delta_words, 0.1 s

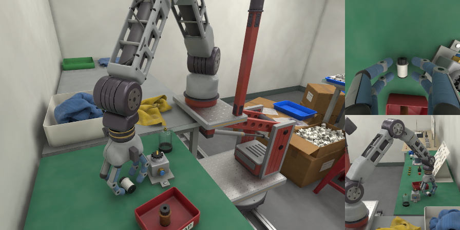R -120 403 401, -3 100 4, 70 -1 72, 40, tips 19 -28 147, 18 28 147, -18 28 147, -18 -28 147. Camera 433, 1 45 89, 100 -1 0

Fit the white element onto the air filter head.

R down 11 tipaway 0t500500500i500500500m500500500r500500500
